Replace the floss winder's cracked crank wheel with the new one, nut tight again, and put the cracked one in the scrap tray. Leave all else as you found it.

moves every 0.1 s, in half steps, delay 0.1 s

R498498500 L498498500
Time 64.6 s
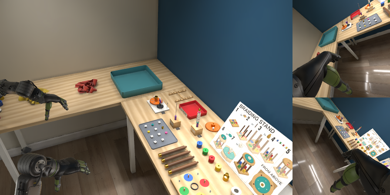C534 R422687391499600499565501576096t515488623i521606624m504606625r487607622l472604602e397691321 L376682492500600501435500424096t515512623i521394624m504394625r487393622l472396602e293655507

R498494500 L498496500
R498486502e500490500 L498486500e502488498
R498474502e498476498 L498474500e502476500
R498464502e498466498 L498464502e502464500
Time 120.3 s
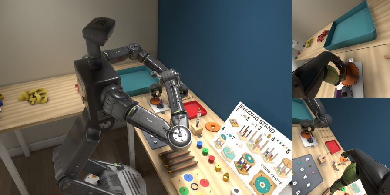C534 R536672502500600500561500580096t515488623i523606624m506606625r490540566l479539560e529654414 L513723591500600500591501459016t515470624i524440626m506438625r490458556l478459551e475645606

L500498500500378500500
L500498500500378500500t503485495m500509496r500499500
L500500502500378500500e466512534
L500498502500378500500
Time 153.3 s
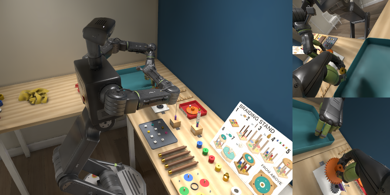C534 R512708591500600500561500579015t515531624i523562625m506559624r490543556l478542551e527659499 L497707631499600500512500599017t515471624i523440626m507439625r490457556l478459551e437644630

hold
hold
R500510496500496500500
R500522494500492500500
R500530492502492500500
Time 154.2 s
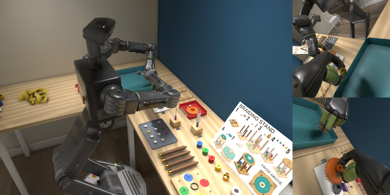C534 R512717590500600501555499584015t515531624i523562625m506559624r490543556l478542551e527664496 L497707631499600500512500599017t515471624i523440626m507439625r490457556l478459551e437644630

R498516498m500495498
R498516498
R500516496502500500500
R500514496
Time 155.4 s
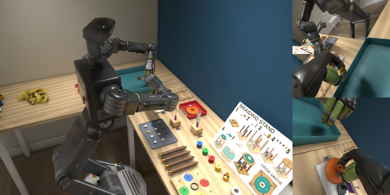C534 R512725590500600501554499584015t515531624i523562625m506559625r490543556l478542551e525669496 L497707631499600500512500599017t515471624i523440626m507439625r490457556l478459551e437644630

R500514496
R500512496e492518500
R500510498e490522499
R498508498e492516502
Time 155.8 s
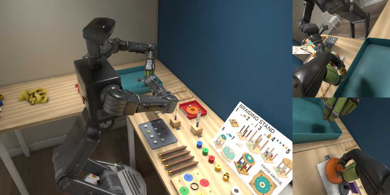C534 R512728590500600501554499584015t515531624i523562625m506559625r490543556l478542551e524672495 L497707631499600500512500599017t515471624i523440626m507439625r490457556l478459551e437644630

R498508496
hold
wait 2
Rt501509497i499494498m500497499
Rt500501500i500499500m500499500
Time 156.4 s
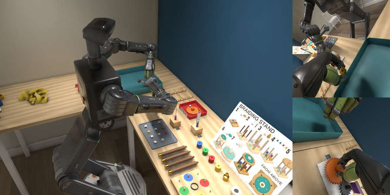C534 R512729590500600501554499584017t515529624i523563626m506559625r490543556l478542551e524673495 L497707631499600500512500599017t515471624i523440626m507439625r490457556l478459551e437644630

Rt500498500i500502500m500502500
Rt500496500i500504500m500504500
Rt500490500i500510500m500513500r500499502l500499501
Rt500489500i500511500m500514500r501497503l500500503
Rt500494500i500507500m500510500r500498506l500499504
Rr500499504l501497504
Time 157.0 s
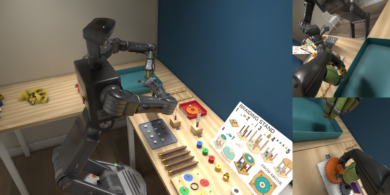C534 R512730590500600501554499584039t515520624i523573626m506573625r490541558l478541553e524673495 L497707631499600500512500599017t515471624i523440626m507439625r490457556l478459551e437644630

Rl501498505
Rr500500502
Rr500500502
Rr500500502l500500502
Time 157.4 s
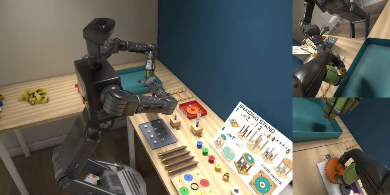C534 R512730590500600501554499584040t515519624i523574626m506575625r490540563l479539559e524673495 L497707631499600500512500599017t515471624i523440626m507439625r490457556l478459551e437644630

R500488498r500500502
R498470498r500500502
R498450498r500500502
R500434498498500500500
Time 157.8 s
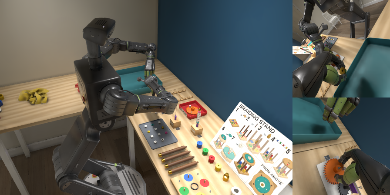C534 R512724590500600502554499584040t515519624i523574626m506575625r490540565l478539560e525671495 L497707631499600500512500599017t515471624i523440626m507439625r490457556l478459551e437644630

R515430483 L505498482
R542436462 L514500455e510496499
R569454440e544470436 L526500427e512494495
R586474425e542478420 L535500408
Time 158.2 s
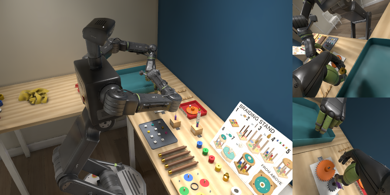C534 R521712583500600500554500584040t515519624i523574626m506575625r490540566l478539560e531664488 L501708623499600500512500599017t515471624i523440626m507439625r490457556l478459551e438643630

R595484417e537484412 L540502396
R597490417e531488412 L540506392
R595488419e525484415 L538508398t501487496i499508497
R593490419 L533514406t502485496m499506498
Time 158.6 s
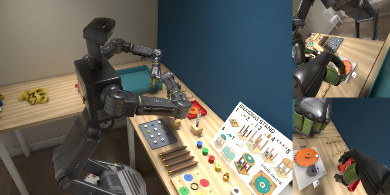C534 R542709566500600501554500584040t515519624i523574626m506575625r490540566l478539560e539661469 L510709601499600500512500599017t515471624i523440625m507439625r490457556l478459551e445644628

R590488421 L524524427t502483495i499509496m499507497
R588490423 L514538457t502486496i499507497m499506498
R580490430 L505540482t502485496i498508498m500507498
R567492442498500500500 L500532496t501489497i499506498m500505498
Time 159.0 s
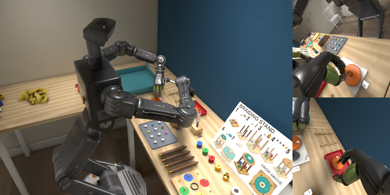C534 R561708550500600501554500584040t515519624i523574626m506575625r490540566l478539560e540659453 L514717591499600500512500599017t515471624i524440625m506439625r490457556l478459551e450648625

R544494460 L498518500
R519494481 L496506500500500498500m500505498
R502496496
hold
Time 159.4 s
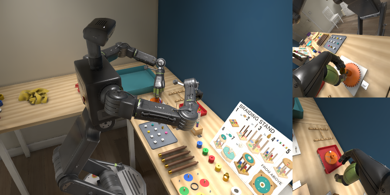C534 R567707545499600500554500584040t515519624i523574626m506575625r490540566l478539560e540658449 L514720591500600500512500599017t514471624i525441625m506439625r490457556l478459551e450649625

hold
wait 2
R498500500
hold
hold
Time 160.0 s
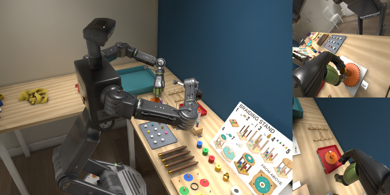C534 R567707546500600500554500584040t515519624i523574626m506575625r490540566l478539560e540658450 L514719591500600500512500599017t514471624i525441625m506439625r490457556l478459551e450649625

hold
L498502498
L498506500500502500500
L498510500
L498510498
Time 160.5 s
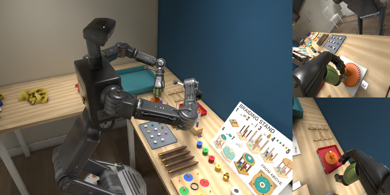C534 R567707546500600500554500584040t515519624i523574626m506575625r490540566l478539560e540658450 L514721591500600500512500599017t514471624i525441625m506439625r490457556l478459551e451650625

L498510498
L498508500
L498504498t502488497i498506498
hold
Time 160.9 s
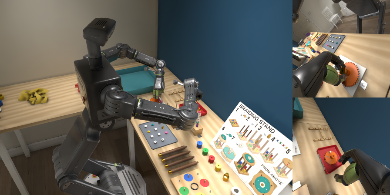C534 R567707546500600500554500584040t515519624i523574626m506575625r490540566l478539560e540658450 L513723591500600500512500599017t515471624i525441625m506439625r490457556l478459551e451651624

Lt503487497i498507498m500505498
Lt503485496i498508497m500506497
L500500498500508500500t503483495i498509497m500507497
L498500500500548500500
L498500500500594500500
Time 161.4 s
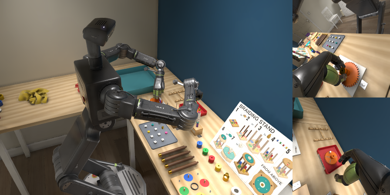C534 R567707546500600500554500584040t515519624i523574626m506575625r490540566l478539560e540658450 L513723591500600500518500598016t515471624i524440625m506439624r490457556l478459551e454651622

L498502500500616500500t501484495
L500500500500620500500e577494438
L498500500500622500500
L498500500500620500500
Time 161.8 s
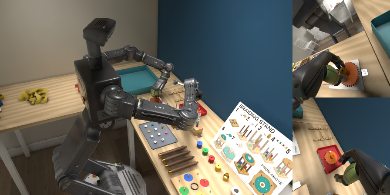C534 R567707546500600500554500584040t515519624i523574626m506575625r490540566l478539560e540658450 L513723591500600500585500552016t516470624i524440625m506439624r490457556l478459551e470650611

L500500500500620500500
L500500500500622498500
L500500500500622498500e513466489
L500500500500620500500
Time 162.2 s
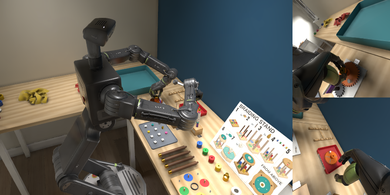C534 R567707546500600500554500584040t515519624i523574626m506575625r490540566l478539560e540658450 L513723591500600500594500467016t516470624i524440625m506439625r490457556l478459551e474645607

R498498500 L500500500500620500500
L500500500498622498500
L500500500498622498500t500485496
L500500500500620498500
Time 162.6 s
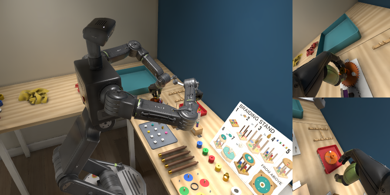C534 R567707545500600500554500584040t515519624i523574626m506575625r490540566l478539560e540658450 L513723591500600500534500406016t515470624i524440625m506439625r490457556l478459551e471637610

L500500498498620498500
L500500498498620500500e431486556
L498500498498620500500e408512565
Re502496500 L498500498498620498500e394522568
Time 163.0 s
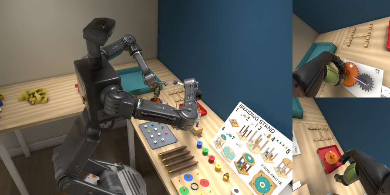C534 R567707546500600500554500584040t515519624i523574626m506575625r490540566l478539560e540658450 L514723591499600500448499415016t514471624i524441625m506439624r490457556l478459551e457634621

L498500498498618498500
L498498500500612498500
L498492500500572498500
L498488500e475496509
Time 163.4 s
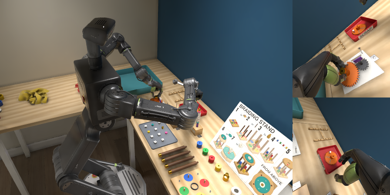C534 R567707546500600500554500584040t515519624i523574626m506575625r490540566l478539560e540657450 L514723591499600501402500480016t515471624i524440625m506439624r490457556l478459551e441632629

L500490500
hold
hold
hold
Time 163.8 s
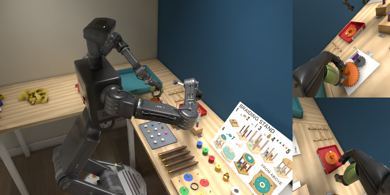C534 R567707546500600500554501584040t515519624i523574626m506575625r490540566l478539560e540657450 L514723591499600500401499484017t515471624i524440625m506439625r490457556l478459551e439633629

Lt500488497i498507498m500506498
L500494498t500496499i499502499m500502499e494508504
L500494498500492500500t500501500i500499500m500499500e494522504
L498496500500476500500t500503500i501497500m500497500e496532504
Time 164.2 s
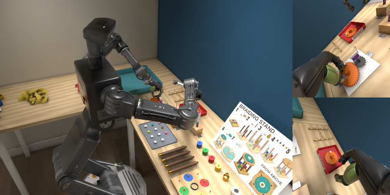C534 R567707546500600500554501584040t515519624i523574626m506575625r490540566l478539560e540657450 L514722591500600500402500482019t515473625i524440625m506438625r490457556l478459551e438636630

L498498500500442500500t500503500i500495500m500495500
L496502498500412500500i500496500
L498500496502392502500t500500499i500496500m500497500r500501501l500500501
L498498496502384502500t500499500i500497500r500502504l500501503e595526453
